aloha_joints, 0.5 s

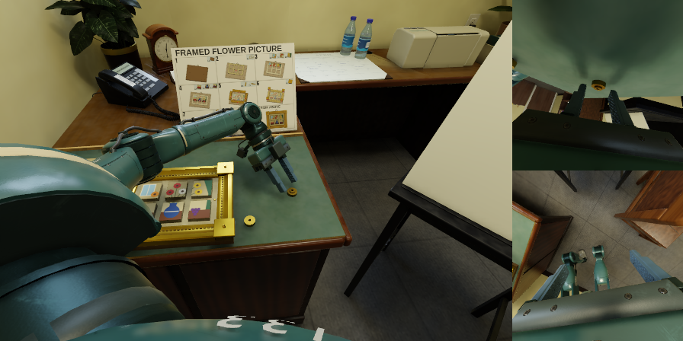R joints 116 50 -92 117 -68 98 -112, 373 -185 1047, 0 0 -100, 0 -100 0, 110. L joints 51 46 -52 62 108 -82 90, 521 267 789, -5 -69 -72, 100 -6 -1, 41. Torso joints 340. Base. Head 37 43. Camera 95 50 1273, 58 44 -68, 61 -80 0
[0.885, 0.795, -0.913, 1.081, 1.881, -1.435, 1.566, 0.37, 2.016, 0.868, -1.614, 2.034, -1.179, 1.705, -1.955, 1.00, 0.340, 0.000, 0.000, 0.000, 0.650, 0.750]

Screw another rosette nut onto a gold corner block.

[0.848, 0.748, -0.842, 0.919, 2.013, -1.513, 1.416, 0.37, 2.016, 0.867, -1.614, 2.033, -1.179, 1.705, -1.955, 1.00, 0.340, 0.000, 0.000, 0.000, 0.648, 0.750]
